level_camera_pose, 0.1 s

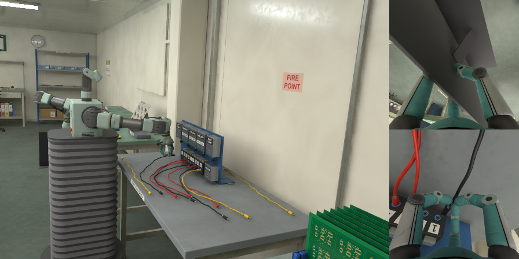R -149 592 2165, 14 99 5, -37 1 93, 4, tips 0 -12 133, 8 6 132, -6 6 132. L -1014 599 2602, -12 97 23, 42 25 -87, 0, tips 0 7 146, 5 -6 146, -4 -6 145. Base. Camera 650, 1 18 98, 100 -6 0
R463648791514599505463501593004t500500500i500500500m500500500 L246650900488597523542525413000t500500500i500500500m500500500 B500500500

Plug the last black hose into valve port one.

R468652794514599505464501593000t500505497i496497498m502496497 L247649900488597523542526413057t500463468i460527451m538526454
